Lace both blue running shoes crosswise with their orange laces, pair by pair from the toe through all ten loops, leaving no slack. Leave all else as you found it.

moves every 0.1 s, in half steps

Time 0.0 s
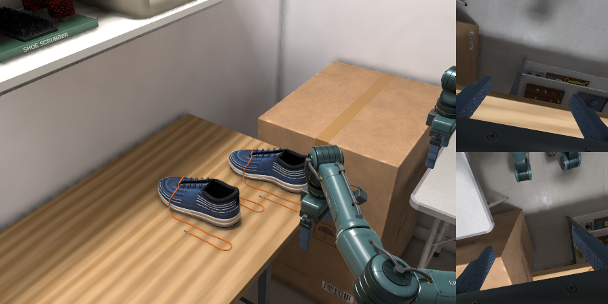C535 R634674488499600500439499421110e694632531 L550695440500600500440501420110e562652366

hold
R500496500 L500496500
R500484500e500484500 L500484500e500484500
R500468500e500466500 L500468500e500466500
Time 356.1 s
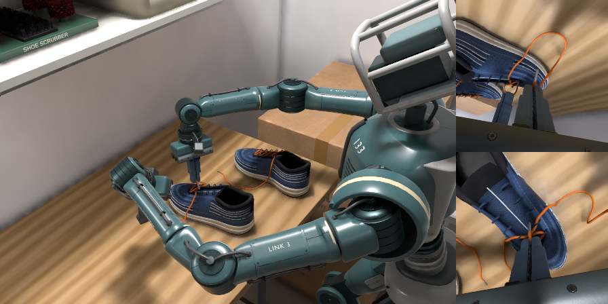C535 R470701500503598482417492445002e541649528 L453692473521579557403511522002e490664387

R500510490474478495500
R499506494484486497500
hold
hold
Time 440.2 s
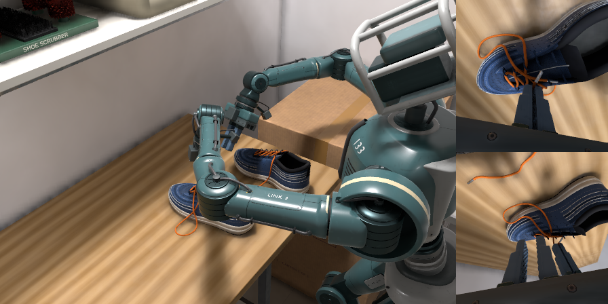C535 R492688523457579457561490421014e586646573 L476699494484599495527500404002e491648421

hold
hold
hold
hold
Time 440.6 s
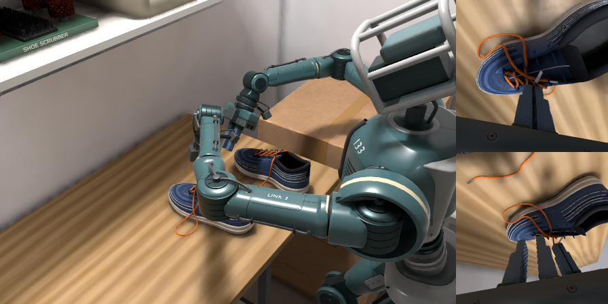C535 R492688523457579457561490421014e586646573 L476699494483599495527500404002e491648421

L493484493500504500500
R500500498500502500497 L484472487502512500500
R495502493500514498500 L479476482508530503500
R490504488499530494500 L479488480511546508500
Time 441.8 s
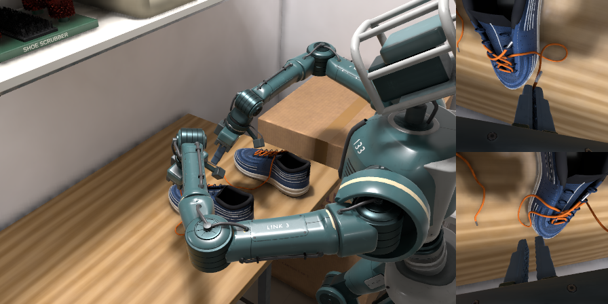C535 R484692511455589506460486409011e563635558 L466693482484592537435519426002e488650388

R485506469499576486500e429490424 L484494477515560509500
R485506469499576486500e434494419 L486496477515560509500
R488508467499576486500 L488496475515560509500
R488508465499574486500 L488496475512560510500
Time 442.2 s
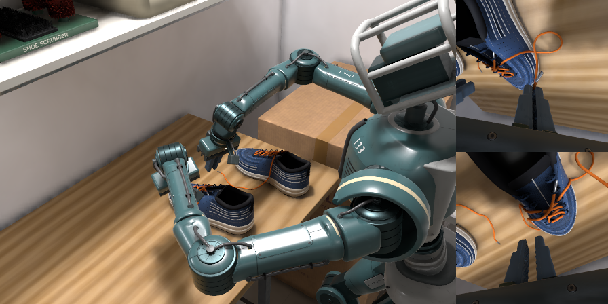C535 R481694504475593525417492445011e549633541 L462692477498586551409520463002e490654379

R490508464498570487500 L486494475514560511500
R492510466500560490500 L489494473514560511500
R493516472499538494500 L489494473515560509500
R496520479500516498500 L490494476513556508500
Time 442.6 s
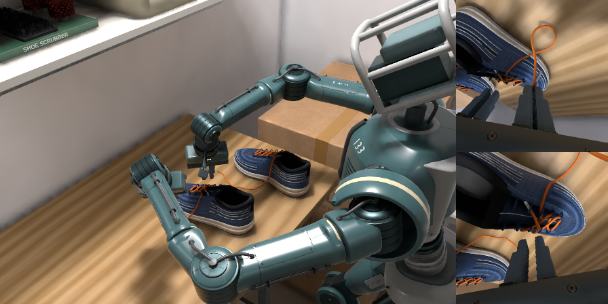C535 R479696497495595531401500485011e541637526 L459690471516580558401514507002e491657377

R498514489500504500500 L495498485507536505500
hold
L500500500500502502500
hold
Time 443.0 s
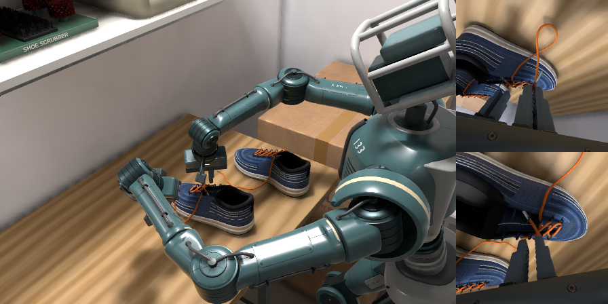C535 R479698495496595531401500487011e540639524 L459690469523579557403511523002e491658378

hold
hold
hold
hold
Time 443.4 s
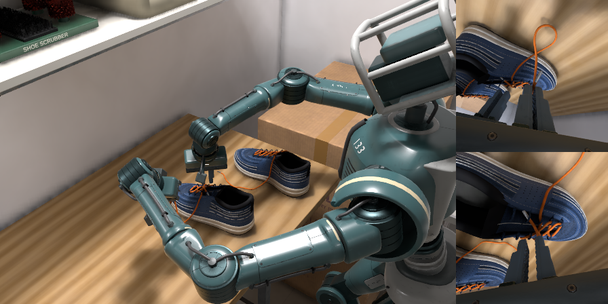C535 R479698495496595531401500487011e540639524 L459690469523579557403511523002e491658378

hold
R500500500500498500503
R498502498505486505500
R495506495508474510497e504488509
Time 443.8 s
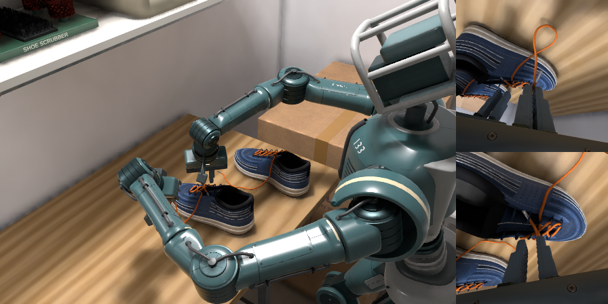C535 R478698495493595532401499483014e540638525 L459690469523579557403511523002e491658378

R495508493510468512500
R495506495510466512500
R495506493510466512500
R493506493510466512500
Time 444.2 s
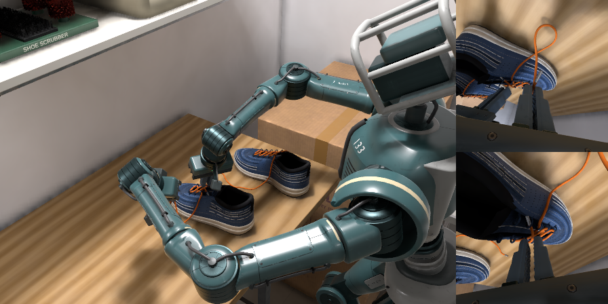C535 R477699494476591535409492459007e541636528 L459690469523579557403511523002e491658378

R494506491510466514500
R495508493508470512500
R499512496505482507500
R500512498
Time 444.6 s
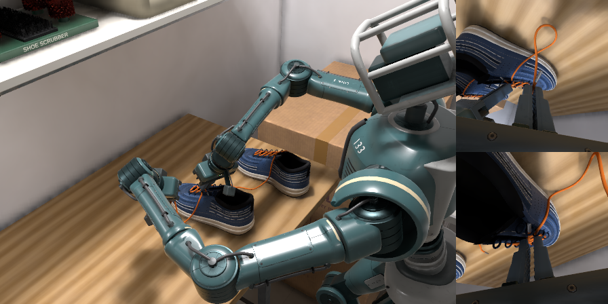C535 R476701492462586534420488441007e543636530 L459690469523579557403511523002e491658378

R500510500
R498504500500500500493
R500500500
hold
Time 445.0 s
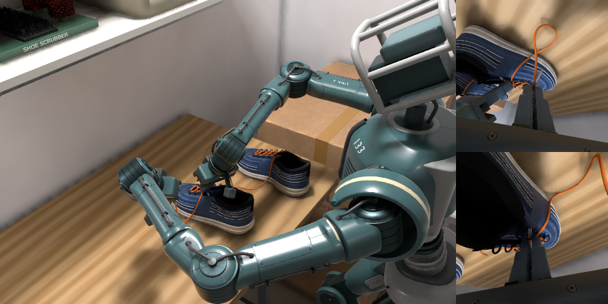C535 R476702492462586534420488441002e542637530 L459690469523579557403511523002e491658378

hold
R500500500500502498500
R502500502501512494500e495496485
R503500505501524492500
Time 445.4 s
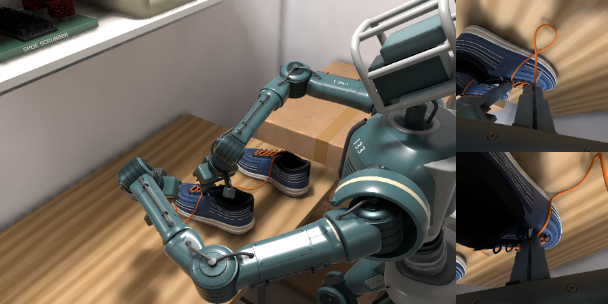C535 R476702493465586536418490443002e542636529 L459690469523579557403511523002e491658378

R503498505502530490500
R503500505502530488500
R506500503502530488500
R506500503504532491500
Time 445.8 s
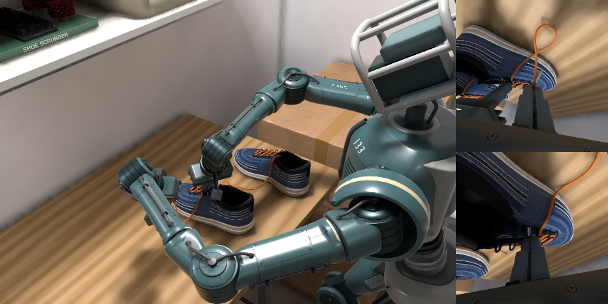C535 R477702494481588543407498463002e539638522 L459690469523579557403511523002e491658378

R504500503509534496500
R504502503512534500500
R506504501514534503500
R506506501511534504500e494508458
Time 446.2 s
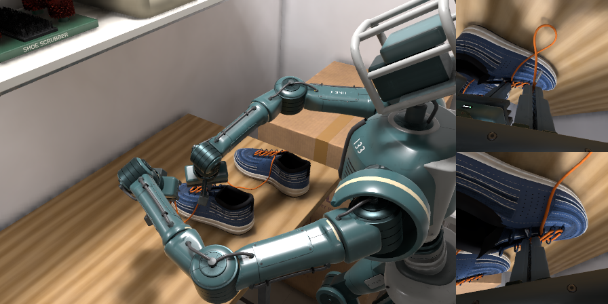C535 R478703494495585552401501488002e537641513 L459690469523579557403511523002e491658378

R505504497500524502500
R501500494484510499500
R501498492472502499500
R501498492465500500500
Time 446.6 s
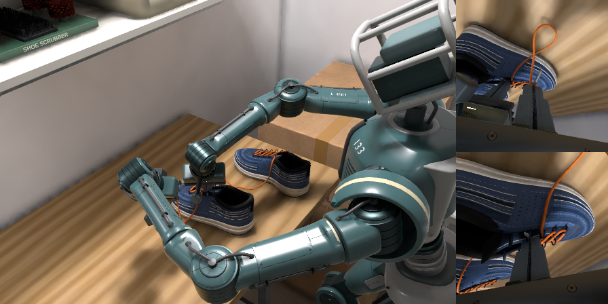C535 R479703493500589545400501499002e537641514 L459690469523579557403511523002e491658378

R501498494459500501500
R499502496460500499500
R498502500476500500500
hold
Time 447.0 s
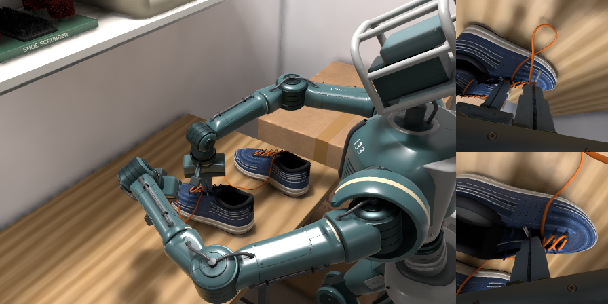C535 R479703492500598521400500499002e540643524 L459690470523579557403511523002e491658378

hold
R500500500500500500500
hold
hold
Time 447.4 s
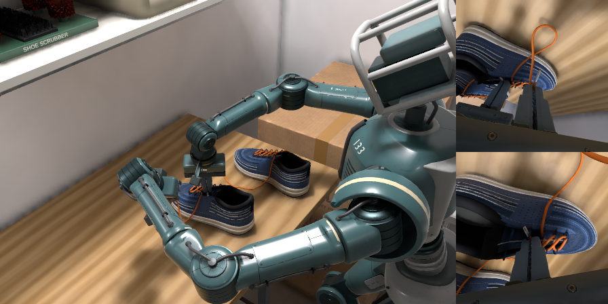C535 R479703492500598521400500499002e540643524 L459690469523579557403511523002e491658378

hold
hold
hold
hold
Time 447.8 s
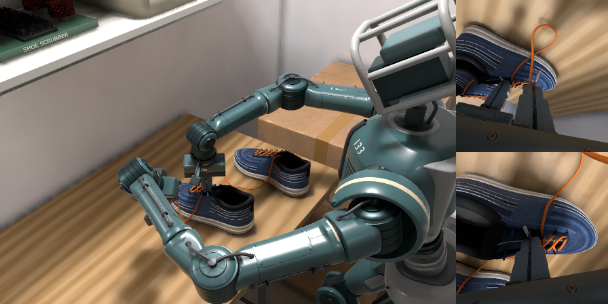C535 R479703492500598521400500499002e540643524 L459690469523579557403511523002e491658378

hold
hold
hold
hold
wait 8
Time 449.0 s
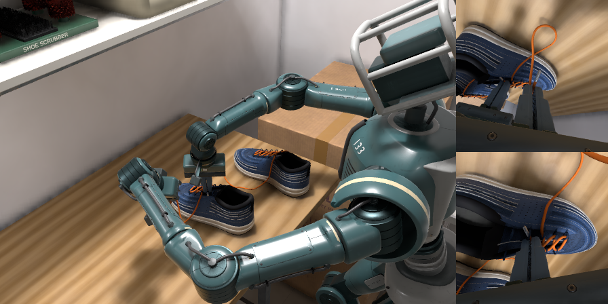C535 R479703492500598521400500499002e540643524 L459690469523579557403511523002e491658378

hold
hold
hold
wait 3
R500500500498500500500
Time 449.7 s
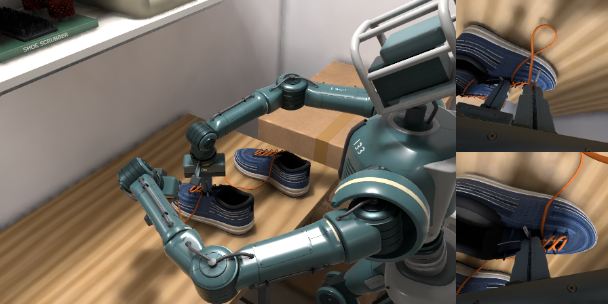C535 R479703492500598521400500499002e540643524 L459690469523579557403511523002e491658378

R500502498486500499500
R501502496476500500500
R502502498482500501500
R500500498492500501510
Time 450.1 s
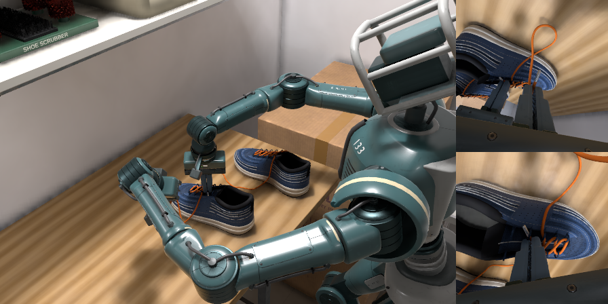C535 R479703492500600509400500499002e541645528 L459690470523579557403511523002e491658378

R500500498498500500507
hold
hold
hold
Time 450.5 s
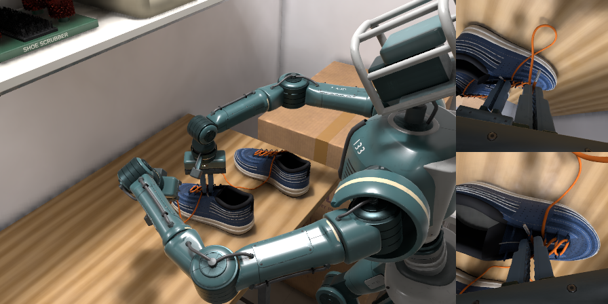C535 R479703492500600509400500499007e541645529 L459690469523579557403511523002e491658378

R500492500502500500500
R500482502504498499500
R497480504514492501500
R497488508522488502500
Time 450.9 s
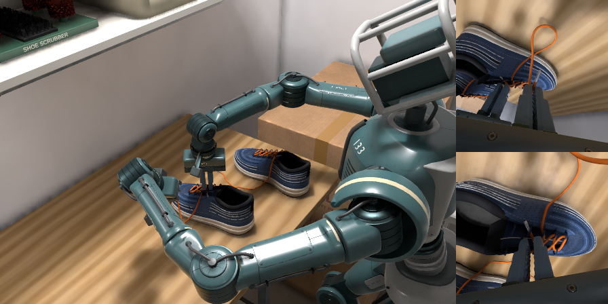C535 R479701492500599513400500496007e541643527 L459690469523579557403511523002e491658378

R496490509528486503500
R497490508528486501504
R497494506518490501500
Re497492493
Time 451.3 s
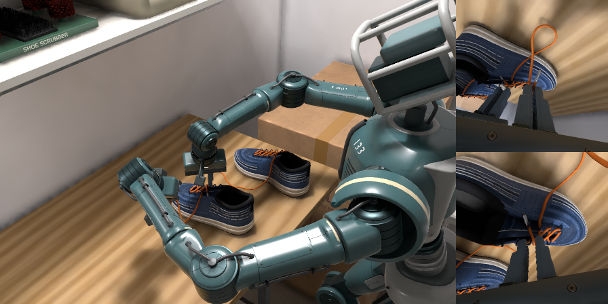C535 R478699493496595530401500487011e539640522 L459690469523579557403511523002e491658378

R500500502
hold
hold
hold
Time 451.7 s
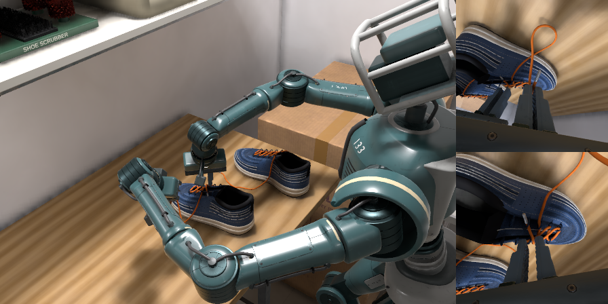C535 R478699494496595531401500487011e539639522 L459690469523579557403511523002e491658378

hold
hold
hold
hold
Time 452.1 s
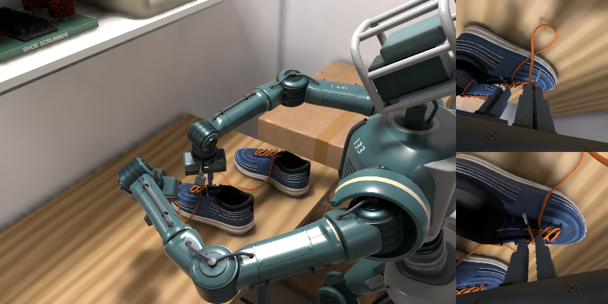C535 R478699494496595531401500487011e539639522 L459690469523579557403511523002e491658378

R499510506508494499503
R498520512514490501500
R499522508512492502495
R499516504
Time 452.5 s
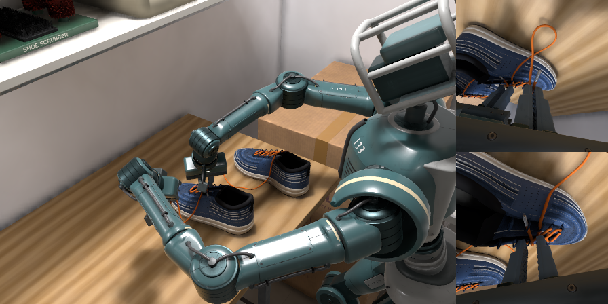C535 R478702495494593537402501482014e539640521 L459690469523579557403511523002e491658378

R500508500
R500502500500500500493
hold
R500500500500502500500
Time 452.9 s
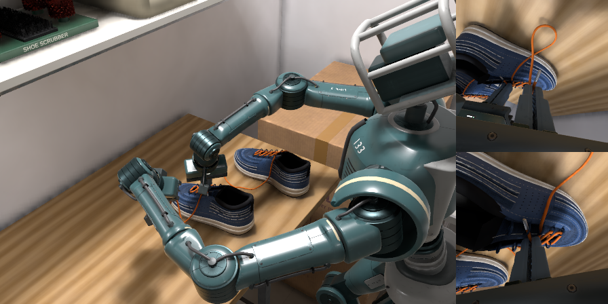C535 R478703495493593537402500482002e539641521 L459690469523579557403511523002e491658378

R502498498500512500500
R505496495498522500500
R506500491484520499500
R504504489468514498500
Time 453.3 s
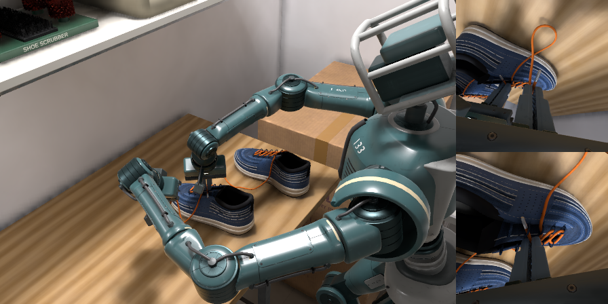C535 R479703494498594533400500493002e539642521 L459690469523579557403511523002e491658378

R504506489460512497500e511510539
R503504486462510499500
R500500490478504500500
R501500496492500501510
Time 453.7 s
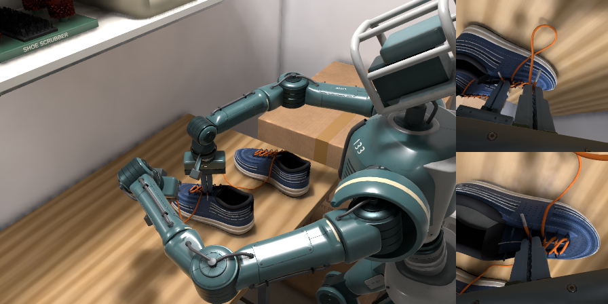C535 R479703492500600510400500500002e541644528 L459690469523579557403511523002e491658378

R500502500498500500506
hold
R500500500
hold
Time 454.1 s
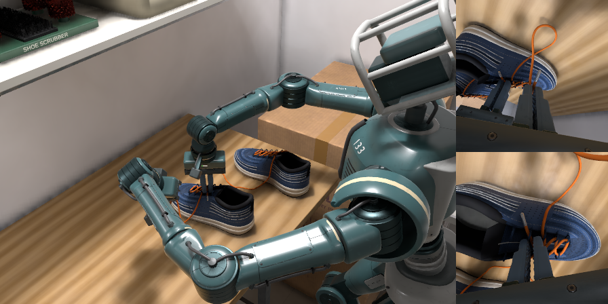C535 R479703492500600509400500500007e541644528 L459690469523579557403511523002e491658378

R500490500502500500500
R500482500504498501500
R497482504514492501500
R497488508524488500500
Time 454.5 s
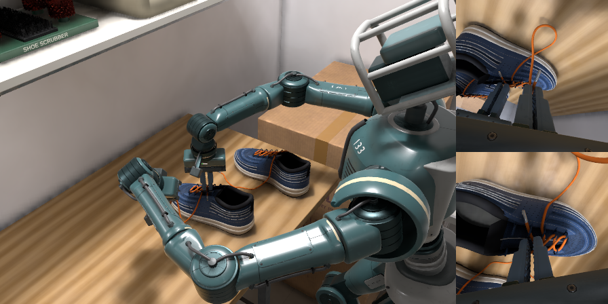C535 R479701492500599513400500497007e541642527 L459690469523579557403511523002e491658378

R496488509528486501500
R497490508526486503504
R497494506518490501500
hold
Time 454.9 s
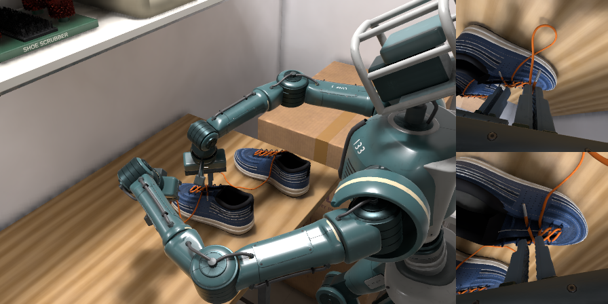C535 R478699494497595531401500488011e539640522 L459690469523579557403511523002e491658378

hold
hold
hold
hold
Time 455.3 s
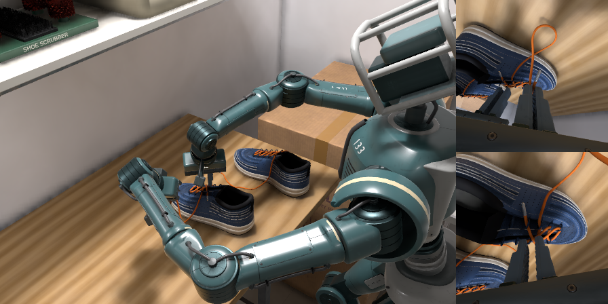C535 R478699494497595531401501488011e539640522 L459690469523579557403511523002e491658378

R506488513500484500503 L489498514478478500500
R513476531500468500500 L476494530453454501500e482448562
R519474552498452500500 L475490538442444504500e482434586
R523480561498440500500 L475490534444444504500
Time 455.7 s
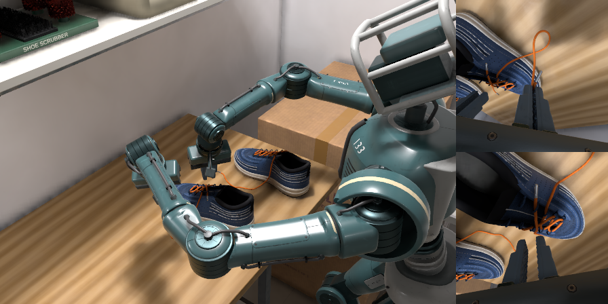C535 R480695500490595530406500467014e543636532 L455689474510592538401513494002e488650389

R525484564498434500500e550484591 L482492531449442501500
R523484561498432500500e557484586 L492492533455438500500
R524486559500432500500e561488578 L506496532466434498500
R521488551500434502500 L521502530476432498500
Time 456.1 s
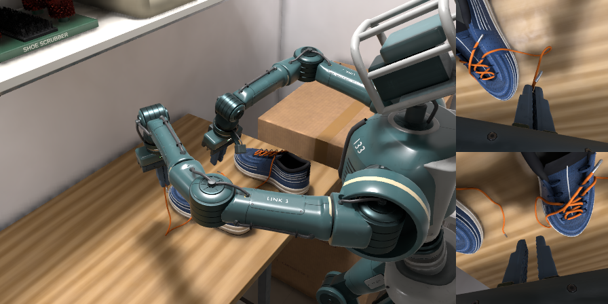C535 R486692513476595520433499425014e555633550 L453688481500600507415504448002e489641411

R517490540497436506500 L533508529486428497500
R514494533496434509500 L543510530494424499500
R510496522495434513500 L549514531498422500500
R508496514493436515500 L551514530500422500500e502502509
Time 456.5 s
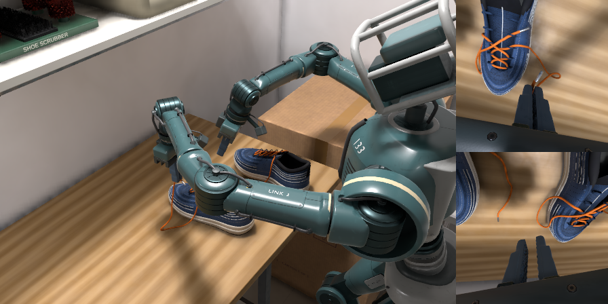C535 R489690520463593504476494403014e569636563 L462690488500600500455500411002e491642418

R507498507491436517500 L548514527500430500500e503502507
R507498505490436519500 L542514526502440500500e502504509
R507498505492436521500 L536518523502458500500
R509500506492436519500 L529520518500476500500
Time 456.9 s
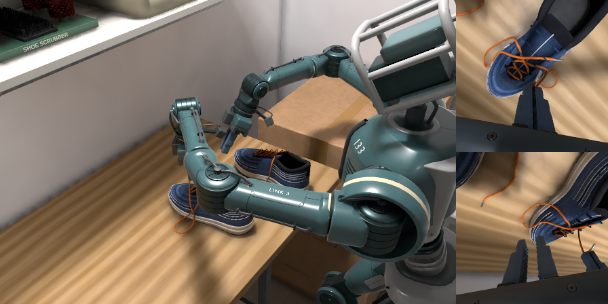C535 R490689522454586478524489404014e580643571 L471693493500600500497500400002e491643420

R509496506492436519500e534526516 L524520513500488500500
R509498504490440519500e526526511 L521522510
R506498501494462513500 L511514506
R502500500
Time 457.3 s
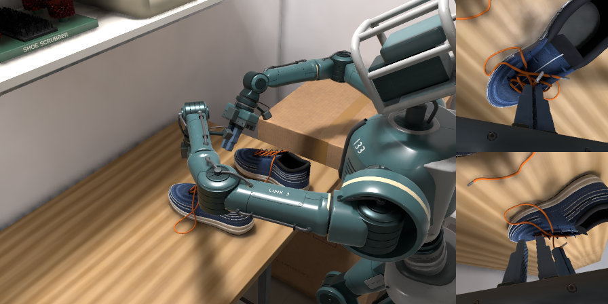C535 R492689523457579456560489421014e586648573 L476697495500600500502500400002e491644421

R500498500502496500500
hold
R500500500500500500500
L500500500
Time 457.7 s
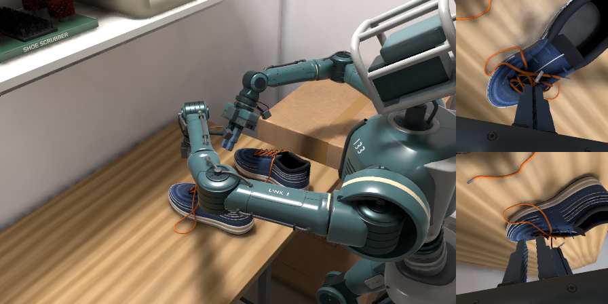C535 R492688523457579456562490422014e586648573 L475697495500600500502500400002e492644421

hold
hold
hold
L502506500499486504500
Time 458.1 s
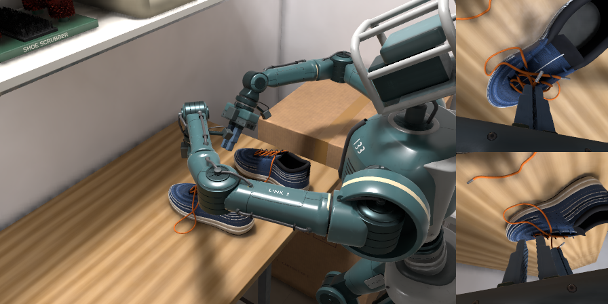C535 R492688523457579456562490422014e586648573 L476697495500600500502500400002e491644421

L502512500499472508500
L502516498498466510500
L502514498499466508500
L502514498499466508500
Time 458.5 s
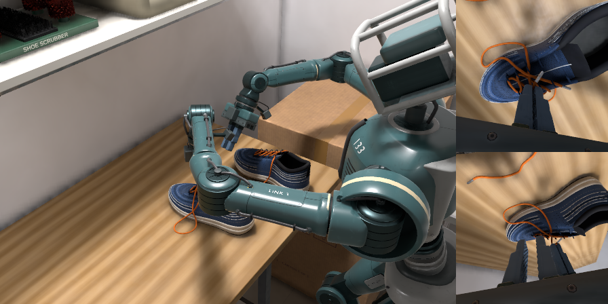C535 R492688523457579456562490422014e586648573 L476700495494600498524500403002e491645421

L504514501497470508500
L502510500497484506500
L500504500500494502500
L505502497
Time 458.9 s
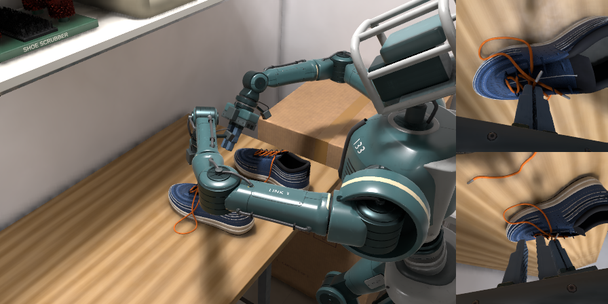C535 R492688523457579456562490422014e586648573 L476702495491599496538500407002e492646422

L509502496
L511502498
L508502499
hold
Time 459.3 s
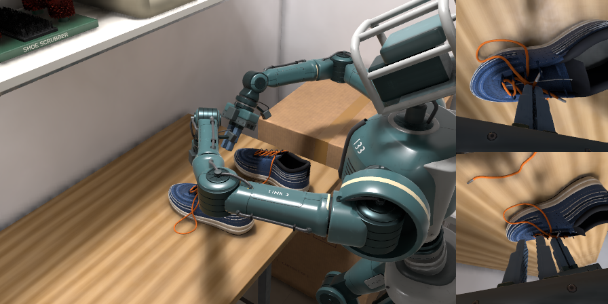C535 R492688523457579456562490422014e586648573 L478702495491599496538500408002e492646422

L502500500500500502500
L500502498494494509500
L500502498490488521500e507484520
L500504498487486524500
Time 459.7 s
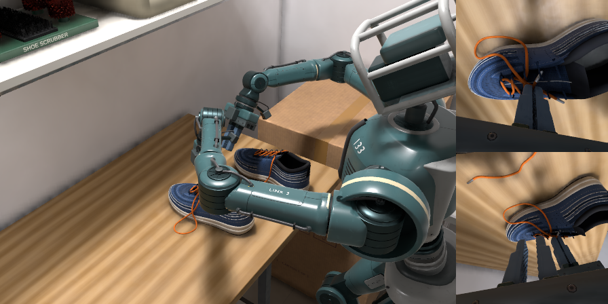C535 R492688523457579456562490422014e586648573 L478703494484598492542499409002e492645423

L501504496487486526500
L503504496487486526500
L505502497487486524500
L508500499
